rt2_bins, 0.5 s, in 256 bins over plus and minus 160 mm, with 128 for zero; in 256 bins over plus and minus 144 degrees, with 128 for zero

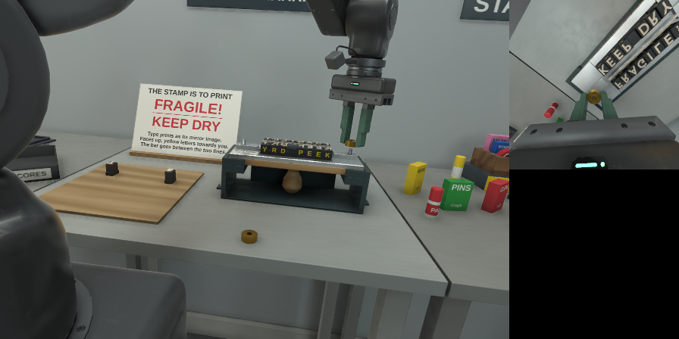R 551 -348 129, 0 1 -100, 69 73 1, 25. Base. Camera -85 -207 251, 95 8 -31, 10 -99 6

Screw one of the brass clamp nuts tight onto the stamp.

0 128 128 120 128 128 128 212 128 128 128
